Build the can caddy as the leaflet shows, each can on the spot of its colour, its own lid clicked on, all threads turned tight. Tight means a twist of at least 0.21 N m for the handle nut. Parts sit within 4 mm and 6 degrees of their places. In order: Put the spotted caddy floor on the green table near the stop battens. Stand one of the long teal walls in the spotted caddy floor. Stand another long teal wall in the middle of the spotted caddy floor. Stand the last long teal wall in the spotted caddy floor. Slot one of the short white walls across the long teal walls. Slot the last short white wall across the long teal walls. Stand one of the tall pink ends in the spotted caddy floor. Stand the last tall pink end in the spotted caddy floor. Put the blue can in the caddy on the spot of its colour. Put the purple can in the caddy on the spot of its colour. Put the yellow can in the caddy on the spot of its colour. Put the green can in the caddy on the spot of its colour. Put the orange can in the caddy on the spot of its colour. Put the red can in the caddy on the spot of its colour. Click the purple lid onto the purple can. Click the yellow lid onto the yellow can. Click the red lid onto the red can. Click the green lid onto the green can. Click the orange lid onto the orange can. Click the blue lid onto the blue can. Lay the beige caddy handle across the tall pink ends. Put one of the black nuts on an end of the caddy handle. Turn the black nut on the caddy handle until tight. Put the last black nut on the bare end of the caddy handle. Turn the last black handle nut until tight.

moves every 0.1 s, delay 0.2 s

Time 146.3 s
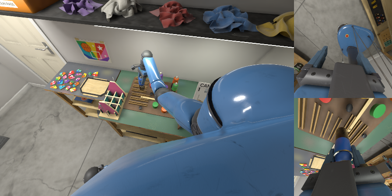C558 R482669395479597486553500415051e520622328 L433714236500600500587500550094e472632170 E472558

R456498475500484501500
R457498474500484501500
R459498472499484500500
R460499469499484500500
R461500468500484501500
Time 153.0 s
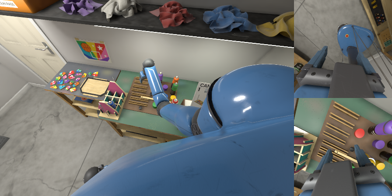C558 R496673402489596525591500541070e526635314 L433714236500600500587500550094e472632170 E472558

B500500499
B505505494
B514514484
B523523474
B528529468
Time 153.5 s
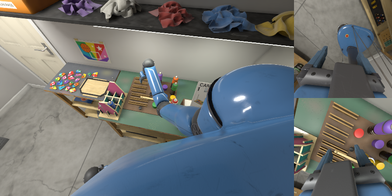C558 R495672403488596525591500541070e523635314 L432713237499600500587501550094e469632171 E472558

B529530467
R496501501 B527527471
B520520478
B509509488
hold
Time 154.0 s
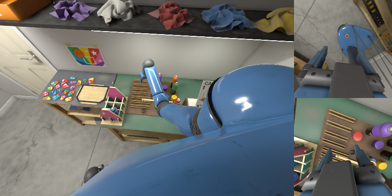C558 R497673402490596525591499541070e529635313 L435714236501600500587499550094e475632170 E472558

hold
hold
hold
hold
hold
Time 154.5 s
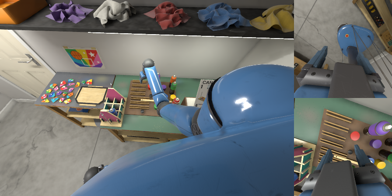C558 R495673403488596525591500541070e524635314 L432714237500600500586500550094e469632171 E472558

hold
hold
hold
R503499500
R507500506
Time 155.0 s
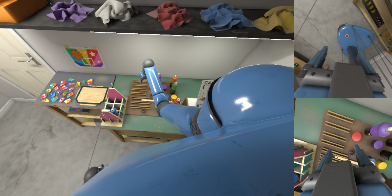C558 R496673402489596525591500541070e526635314 L433714236500600500587500550094e472632170 E472558

R514500513500502500500
R524500521500505500500
R533500528500508500500
R540500532500510500500
R542499533500511500500
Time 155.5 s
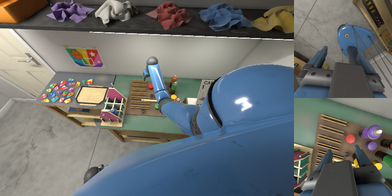C558 R505673409490596525593500536070e529633317 L434714237500600500587500550094e472632170 E472558

R539499531500510500500
R534500528501508500500
R525500521501505500500
R516499514
R508499507
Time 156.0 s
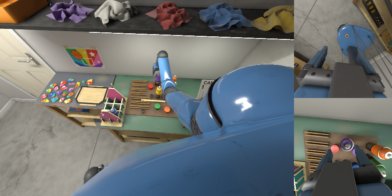C558 R525673426494596527598500519070e535623330 L433714236500600500587500550094e472632170 E472558

hold
R500499499
R500499499500501500500
hold
hold
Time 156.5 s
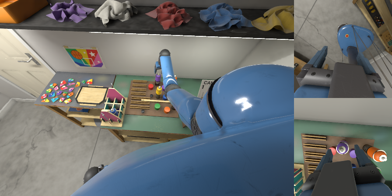C558 R529673429495596527598500518070e537620333 L433714237500600500587500550094e472632170 E472558

hold
hold
R499500500
R498500500
hold
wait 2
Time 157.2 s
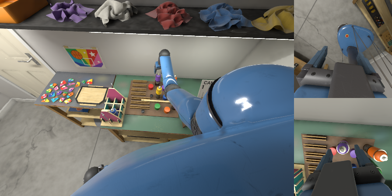C558 R528673429495596527598500518070e537620333 L433714237500600500587500550094e472632170 E472558

R499506500
R499514500
R498520499
R498523499
R499525499
R500524500
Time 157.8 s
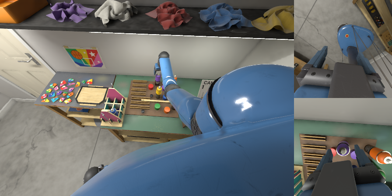C558 R528679429495596527598501518070e536620333 L433714237500600500587500550094e472632170 E472558

R500520500
R500514500
R500507500
R500502500
hold
